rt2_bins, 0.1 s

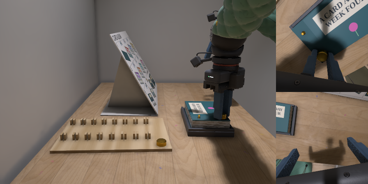R 505 -281 963, 34 -3 -94, 34 -93 15, 110. L 549 -6 860, 0 0 -100, -77 -63 0, 23. Base. Camera 732 634 1092, 6 -96 -26, -100 -6 -1

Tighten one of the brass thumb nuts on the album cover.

0 128 128 128 128 128 128 0 128 128 128 128 128 129 254 128 128 128
